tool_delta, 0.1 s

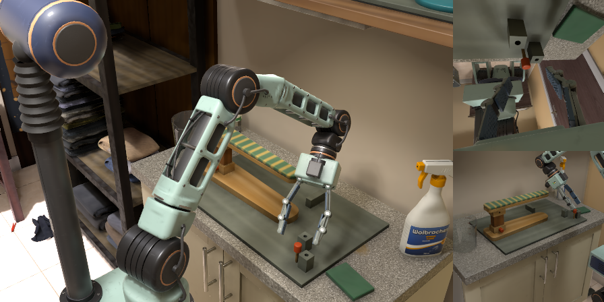R 169 763 907, -32 71 -62, 89 0 -45, 75. Base. Camera 865, 0 51 86, 100 1 0

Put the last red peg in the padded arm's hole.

R509501510499500499460
